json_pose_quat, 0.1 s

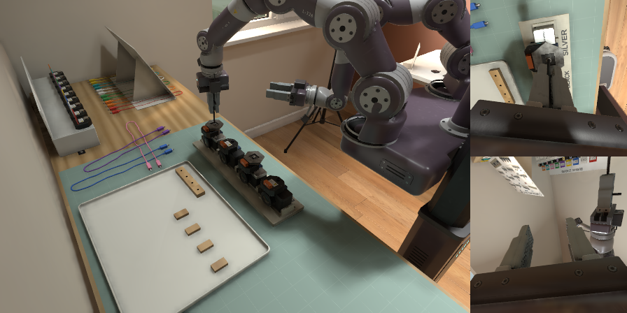R 476 142 192, 79 61 -1, -61 79 -1, 50. L 516 357 167, 1 0 -100, -32 -95 0, 8. Base. Camera -256 793 657, 65 -44 -62, -56 -83 0
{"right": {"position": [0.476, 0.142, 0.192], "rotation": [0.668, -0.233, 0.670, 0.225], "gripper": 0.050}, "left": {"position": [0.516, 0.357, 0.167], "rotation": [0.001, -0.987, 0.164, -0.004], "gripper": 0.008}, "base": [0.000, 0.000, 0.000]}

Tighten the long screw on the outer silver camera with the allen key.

{"left": {"position": [0.516, 0.358, 0.163], "gripper": 0.000}}
